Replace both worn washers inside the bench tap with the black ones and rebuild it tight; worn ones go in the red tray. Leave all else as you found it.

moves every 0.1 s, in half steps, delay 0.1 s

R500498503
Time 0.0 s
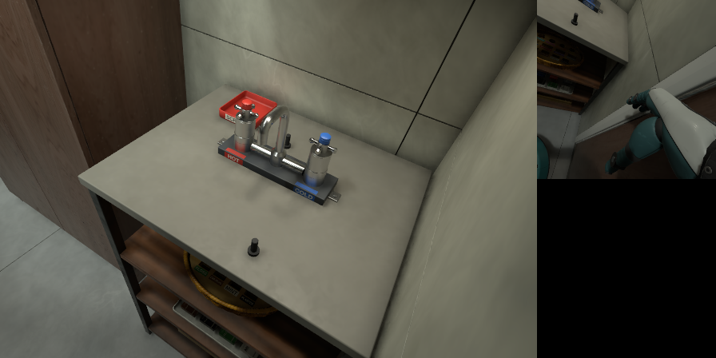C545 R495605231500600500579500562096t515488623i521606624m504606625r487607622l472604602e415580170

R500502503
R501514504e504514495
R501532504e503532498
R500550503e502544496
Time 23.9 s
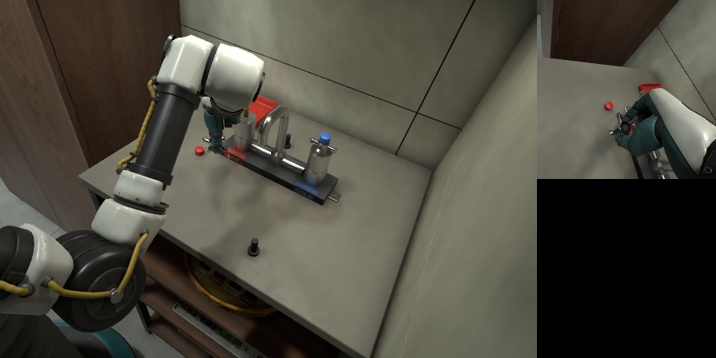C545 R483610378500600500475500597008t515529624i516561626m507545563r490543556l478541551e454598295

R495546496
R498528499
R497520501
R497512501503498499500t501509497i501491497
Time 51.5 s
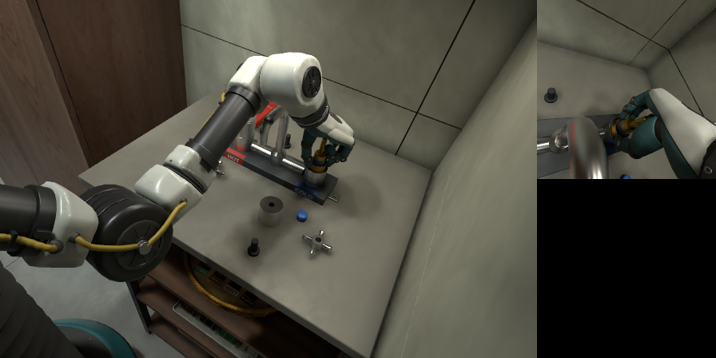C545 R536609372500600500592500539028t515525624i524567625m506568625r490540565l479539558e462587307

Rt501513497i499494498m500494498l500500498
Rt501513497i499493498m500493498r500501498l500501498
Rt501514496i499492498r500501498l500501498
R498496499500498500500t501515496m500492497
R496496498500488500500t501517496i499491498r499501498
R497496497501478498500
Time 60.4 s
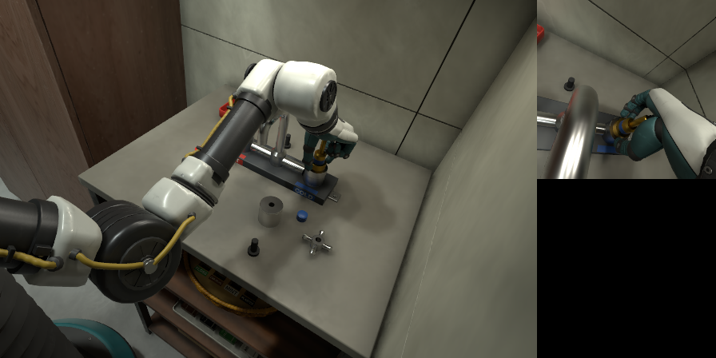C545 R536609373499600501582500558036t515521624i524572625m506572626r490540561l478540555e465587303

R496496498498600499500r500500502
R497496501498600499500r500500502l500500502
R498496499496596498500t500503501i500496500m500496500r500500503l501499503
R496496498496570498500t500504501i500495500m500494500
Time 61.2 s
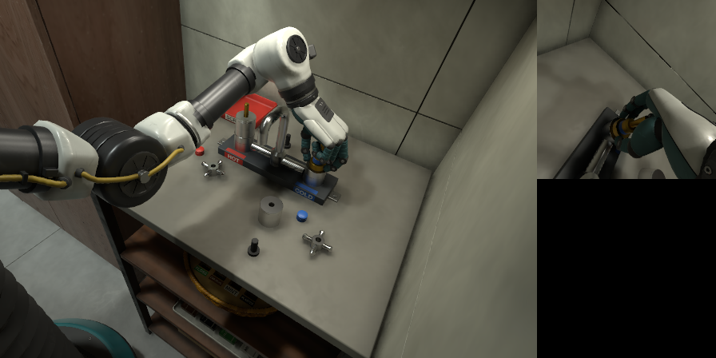C545 R536609373500600500591500459029t514524625i524568626m506568626r490540566l479539560e457577326

R496496498500430500500t503529490i498485495m499485493l501500497
R497496497500406500500t503527490r500500497
R497494497500400500500t502527491i498485496r500500497l501501497
R498494499500402500500m500486495r500500497
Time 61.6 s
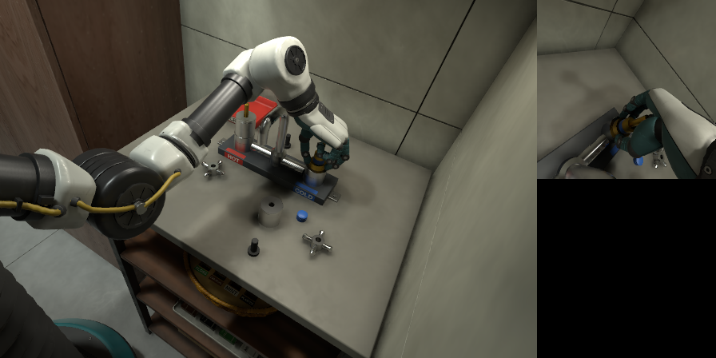C545 R536609372500600500600500499026t516527624i524568625m506567625r490540563l479539557e458585316

R498494499500402500500r500500497l500500498
R498494499500402500500t500527490r500500497l500500498
R496496498502400501500
R496496498502400501500r500501498l500501498
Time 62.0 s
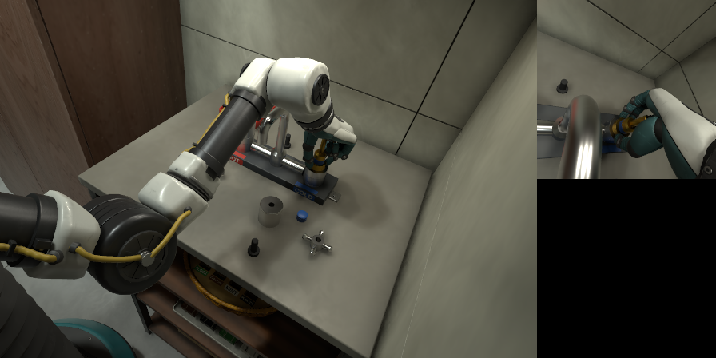C545 R536609372500600499578500563026t516527624i524568625m506567625r490540560l479539554e465587302

R498496499502402501500
R498496499502404501500
R498494499502408501500t500526491m500487495r500501499l500501499
R498494499502428501500t500513497i499493498m500494498
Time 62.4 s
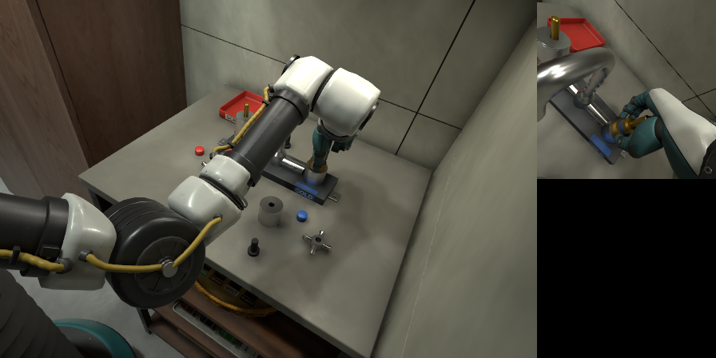C545 R536609372500600500519500598026t516527624i524568625m506567625r490541558l478540552e475579298

R496494498500460500500t500499500i500501500m500501500r500499500l500500501
R496496498500508500500t500498500i500503500m500502500r500499501l500499501
R496496498500554500500t500496500i500504500m500504500
R496496498500584500500i500504500m500504500
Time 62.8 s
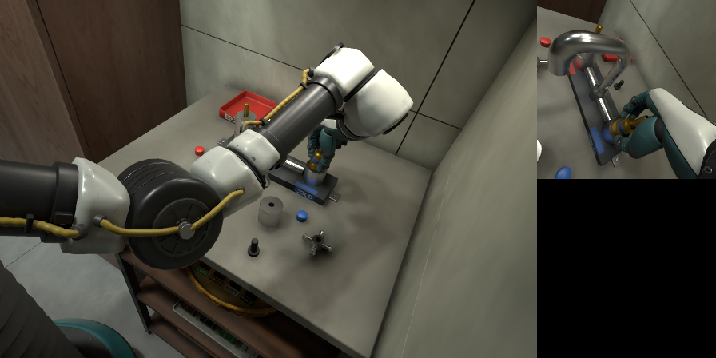C545 R536609372500600500490500600030t516524625i524569625m505568625r490540558l478541552e478572302

R494496499501594498500i500502500
R496496500501596498500t500499500r500500502l501500502
R497498501500598500500t499499500i500499500l501499504
R497496501500600500500t499500500m501500500r500501504l500499503
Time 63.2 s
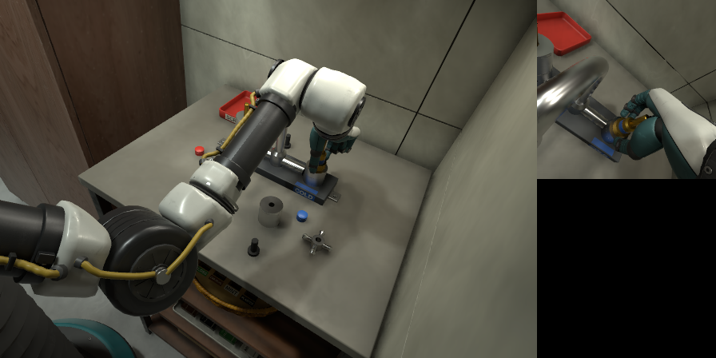C545 R536609372500600501551500586036t516522624i524573625m506572625r490540559l478540553e471584297

R497496503498600499500r500500504
R497496501498600499500r500500504l500500502
R496496500498598499500
R496496498498600499500r500500502
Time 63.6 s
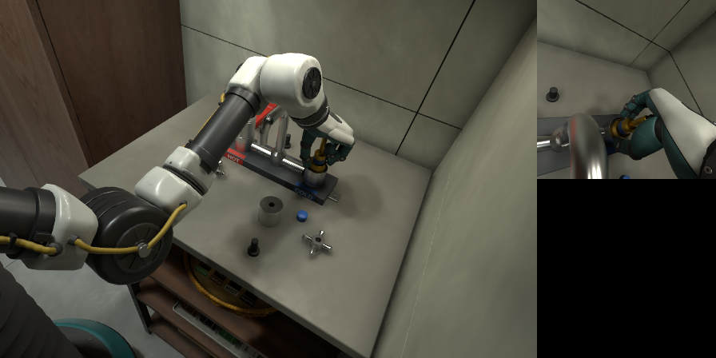C545 R536609373500600501594500533036t515521624i524572625m506572625r490540564l478539556e461587308

R497496501497600501500l501500502
R497496501497584501500t500505500i500495500m500495500
R496496500498550499500
R495496498498520499500t500505500i500495500m500494500l500500501
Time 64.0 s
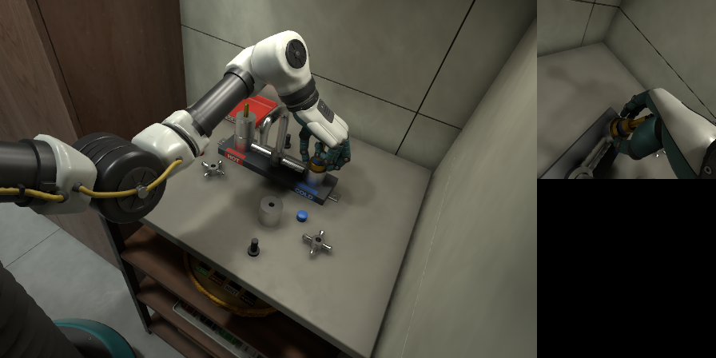C545 R536609373500600500595500468033t515523625i524571626m506571626r490540565l479539559e457579324

Rt501504499i500498499m500498499
Rt502514496i499493498m499493497r500500498l500500499
Rt502524492i498488496m499488495r500500497l500500497
Rt503527491i498485496m499486495l501500497
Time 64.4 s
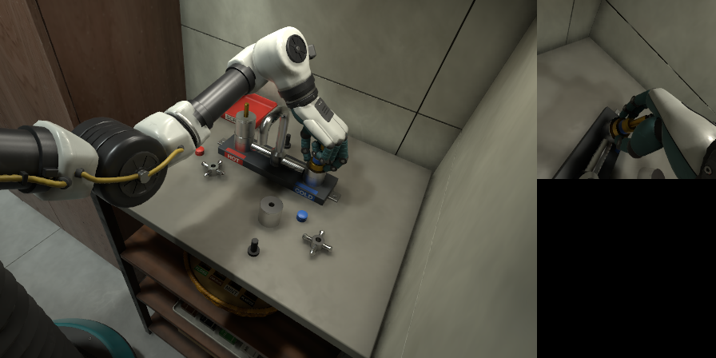C545 R536609373500600500591500460028t515526624i524568625m506568625r490540565l479539559e457577326

Rt502527491i498485496m500486495r500500497l501501497
Rt502526491r500500497
R498496499500482500500l500500498
R498496499500446500500r499500497l500500498
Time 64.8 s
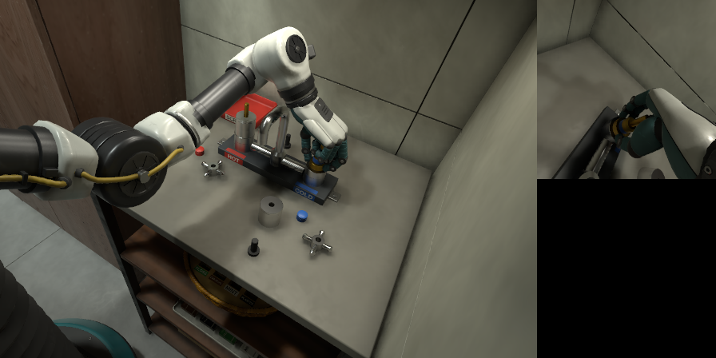C545 R536609373500600500592500460025t515527624i524568625m506567625r491540561l479540556e457577326

R497496497502416501500
R497496497502404501500r500501497l500501498
R496496498500402500500
R498496499500400500500
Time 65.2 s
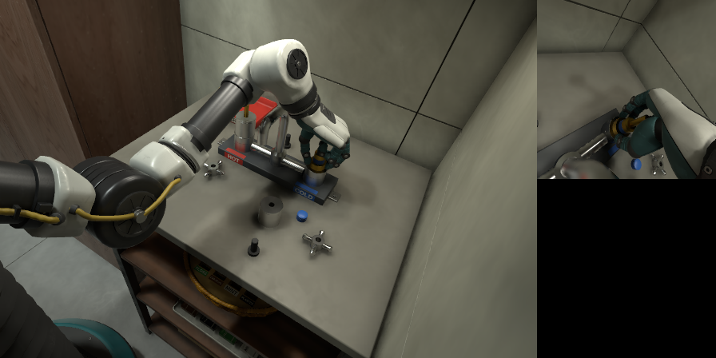C545 R536609372500600500600500508025t516527624i524567625m506567625r490540558l479540553e459586314

R498496499500400500500r499501499l500501498
R496496498502400501500
R496496498502402501500
R498496499502400501500r500502499
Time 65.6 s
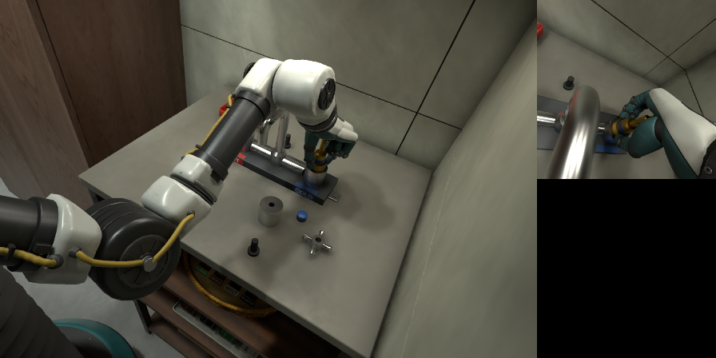C545 R536609372500600499571500571025t516527624i524567625m506567625r490541557l478541551e467586300

R498496499502402501500
R498496499502406501500
R498496499502418501500t500518495i498490498m500492497
R496496500500448500500t500504499i500498499m500498499r500499500
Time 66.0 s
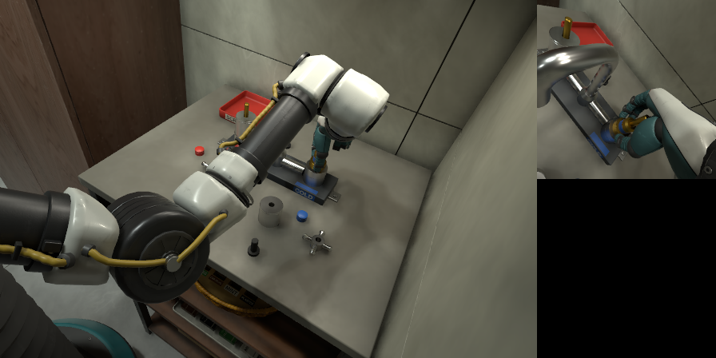C545 R536609372500600500509500600025t516527624i524567625m506567625r490543556l478542551e476577299

R496496500500486500500t500499500i500501500m500502500
R496496498500536500500t500497500i500504500m500504500
R496496498500572500500t500497500i500505500m500505500
R495496498500592500500m500503500
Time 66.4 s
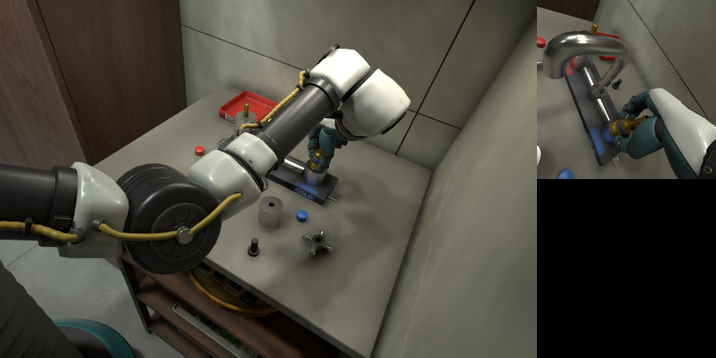C545 R536609372500600500497500600030t516524624i524569625m506569625r490542556l478542551e477574301

R496496500501596498500t500498500i500501500r500499502l500499501
R496496500501598498500r500499504l500499503
R497496501500600500500t499499500l501498506
R497496501500600500500t499500500i499500500r500499506l500500504
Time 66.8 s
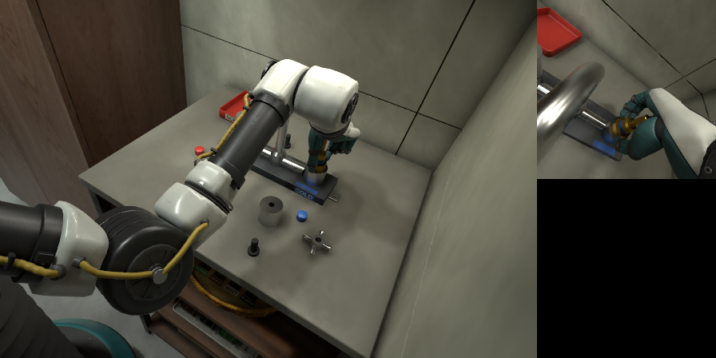C545 R536609372500600500559500581036t516522624i524572625m506572625r490541558l478541552e469585298

R497496501498600499500l500500502
R497496501498600499500r500499504l500500502
R497496501498600499500r500500502
R496498500498600499500r500500502
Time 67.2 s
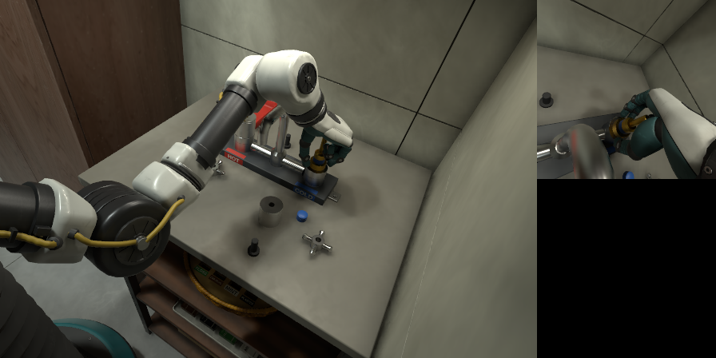C545 R536609372500600501597500523036t515521624i523572625m506572625r490540564l478540556e460587310

R496496500497594501500t500505500i500495500m500495500l501499502
R496494500498562499500l501499502
R498494499498530499500t500505500i500495500m500495500
Rt500500499i500499500m500499500
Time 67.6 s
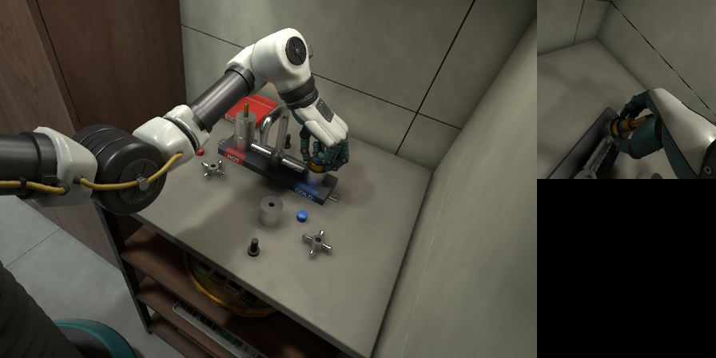C545 R536609373500600500593500463030t515525624i524569626m506569626r490540566l479539559e457578325

R497496497500494500500t501510498i499495499m500495498r500500499l500500499
R496496498500460500500t502521494i499490497m500490496r500500497l500500498
R496496498500426500500t503528491i498486496m499486495l501500497
R497496497500406500500r500500497
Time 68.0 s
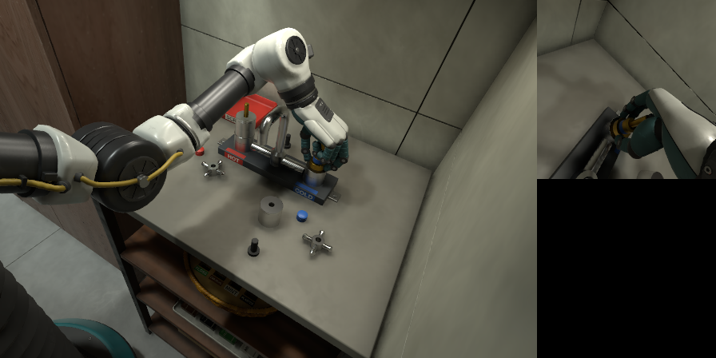C545 R536609373500600500595500469027t515526624i524568625m506568625r490540565l479539558e457579323

R497496497500400500500t502527491i498486496r500500497l501501497
R496496498500400500500r500500497
R498496499500400500500r500500497l500500498
R498496499502400501500m501487495r500500497l500500498
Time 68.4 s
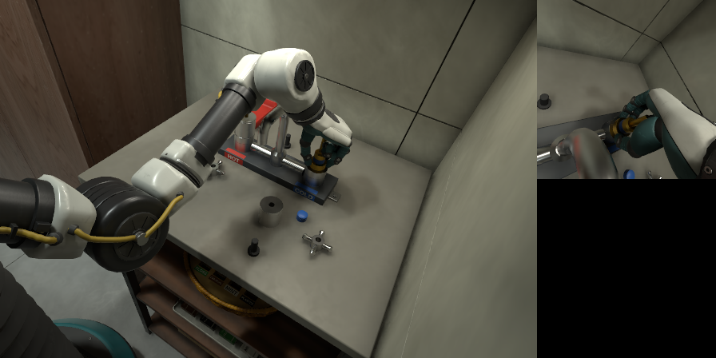C545 R536609372500600499593500536025t517527624i523568625m505567625r490540561l479540555e461587308

R498496499502402501500
R498496499502402501500
R498496499502402501500t500527490r500501498l500501499
R498496499502404501500
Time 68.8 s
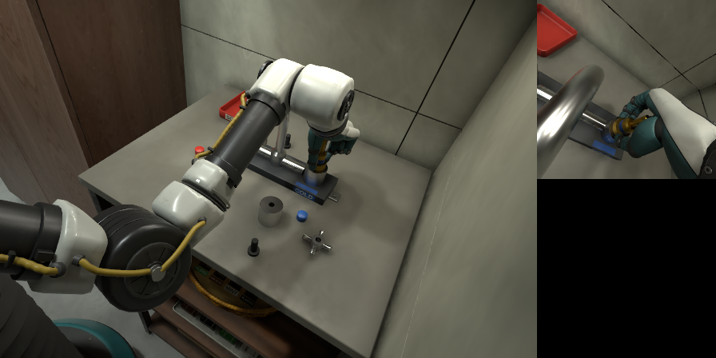C545 R536609372500600500548500587025t517527624i524567625m506567625r491540558l479540553e471583297

R498496499500410500500t499523492i499488497m500489496
R496496498500436500500t500510498i499495499m500495499r500500501
R496496500502468501500t500499500i500501500m500501500r500499501l500499501
R496496498500518500500t500498500i499503500m500503500
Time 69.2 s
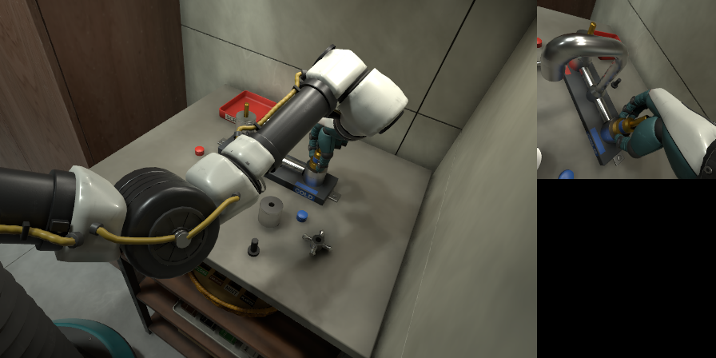C545 R536609372500600500490500600026t516526624i524567625m506567625r491541557l479540552e478572302

R496498498500560500500t500496500i500505500m500505500
R495498498500586500500
R496496500500596500500i500502500m500502500
R496494500501598498500t500499500r500500503l501500502
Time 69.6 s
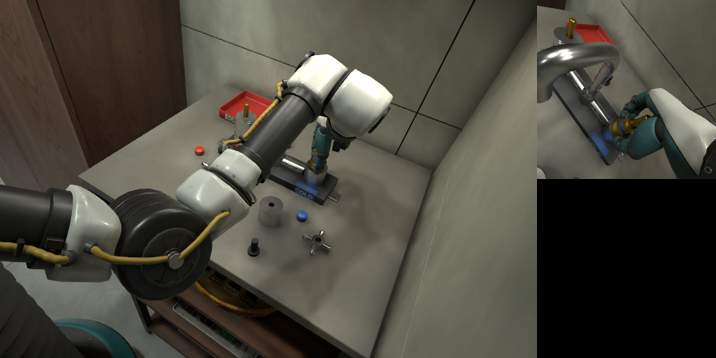C545 R536609372500600500522500598035t516522624i524572625m506572625r491540558l478539553e475579297

R497496503501598498500t499500500l500500502
R497498501500600500500r500499503l500500504
R497496501500600500500r499501504
R498496499498598499500r499501504l500500503
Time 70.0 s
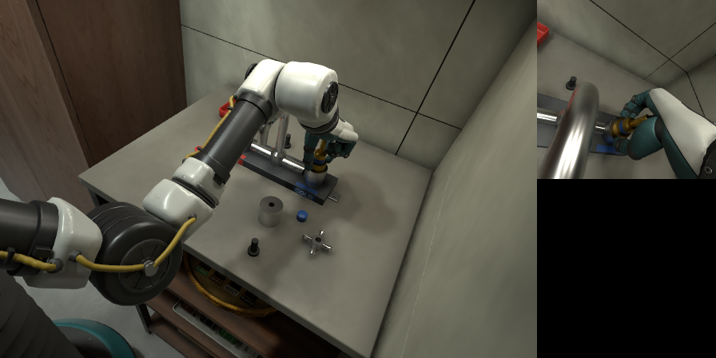C545 R536609372500600501580500561036t516522624i524572625m506572625r491539561l478539555e465587302

R496496498498598499500
R496496500497598501500r500500502l500500502
R497496501497600501500t500502500i500499500m500499500l501500502
R497496501498578499500t500505500i500495500m500495500r500500501
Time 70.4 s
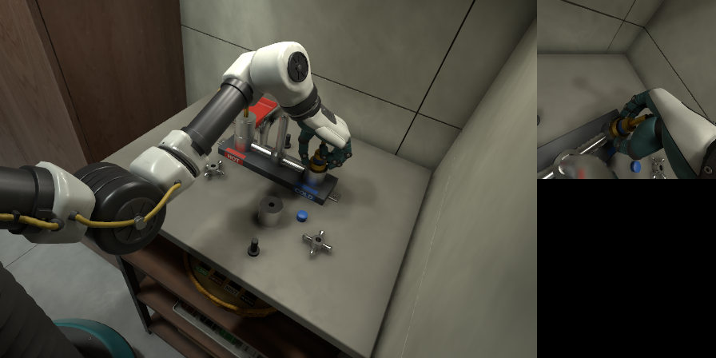C545 R536609372500600501600500496036t515522624i524572625m506572625r490540565l478539558e458584317

R496494500498542499500t500505500
R496496498498514499500t500505500i500495500m500495500
Rt500505499m500497499
Rt501516496i499493498m500492497r500500498l500500498
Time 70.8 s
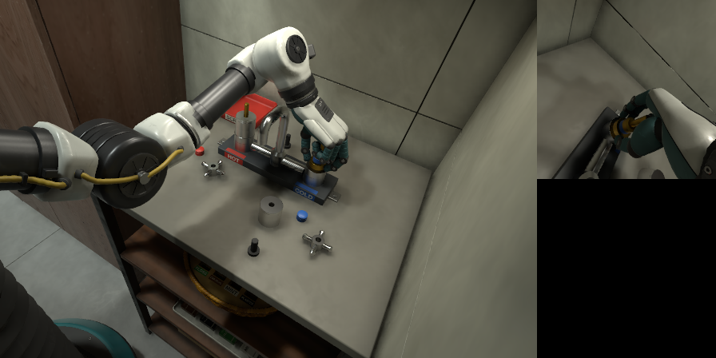C545 R536609373500600500592500460029t515525625i524569626m506569626r490540566l479539560e457577326

R496496498500500500500t502526491i498488496m499488495r500500497
Rt503528490i498487496m499487495l501500497
Rt503528490i498486496m500485494r500500497
Rr500500497l501500498
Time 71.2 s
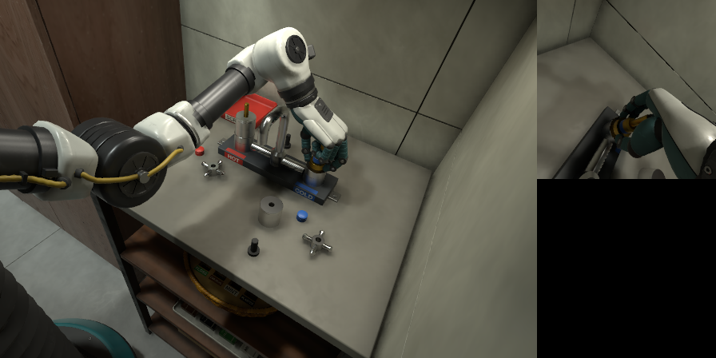C545 R536609373500600500592500460025t515527624i524567625m505568625r490540563l479539558e457577326

R497494497l500500498
R497492497r500500497l500500498
hold
R497494497r500501497l500501498
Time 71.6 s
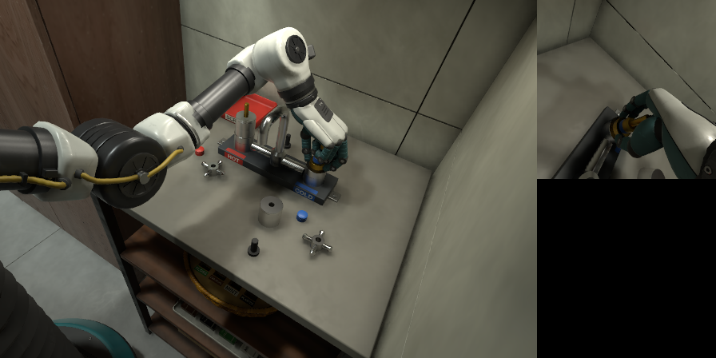C545 R536609373500600500592500460025t516527624i524567625m507568625r490540560l479540555e457577326

hold
hold
R497494497500462500500r500501498l500501498
R497494497500424500500
R497494497500402500500
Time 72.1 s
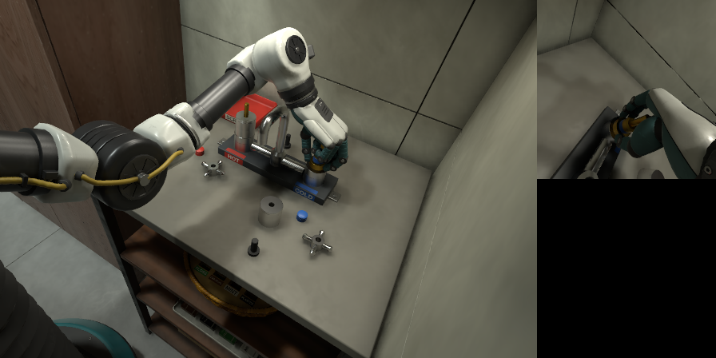C545 R536609373500600500595500468025t516527624i524567625m507567625r490541557l478541552e457579323

R497494497500400500500i498485496m499486495r499502499
R497494497500400500500
R496494498500398500500
R496494498502400501500t499526491m500487495
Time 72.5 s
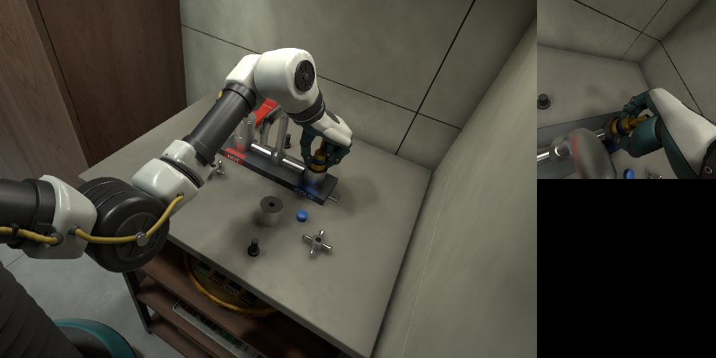C545 R536609372500600499594500535025t518527624i524568626m506567625r490543556l478541551e461587308

R496494498502400501500
R496494498502400501500t499524492i498486496m500488495
R496494498502400501500
R497494497502402501500t500523492i498487496
